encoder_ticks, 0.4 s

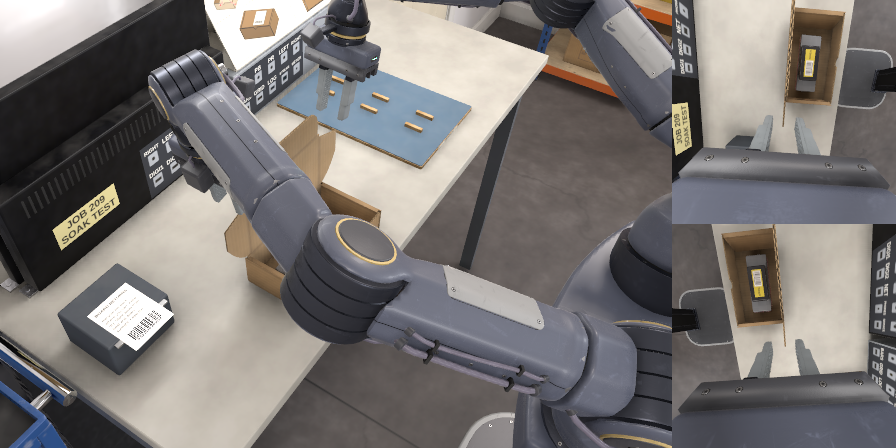R joints 6 62 50 51 130 -85 -59, 628 -76 214, 1 21 -98, 100 0 1, 32. L joints 19 59 54 53 128 -88 -68, 629 187 213, 1 -21 -98, -100 0 -1, 31. Torso joints 582. Base. Camera 156 657 875, 36 -57 -74, -83 -56 3
2120,2750,2616,2631,3524,1082,1382,32,2261,2715,2668,2646,3504,1050,1270,31,582,0,0,2048

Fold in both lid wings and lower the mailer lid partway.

2127,2776,2601,2665,3509,1131,1425,29,2273,2744,2658,2669,3493,1087,1283,28,582,0,0,2048
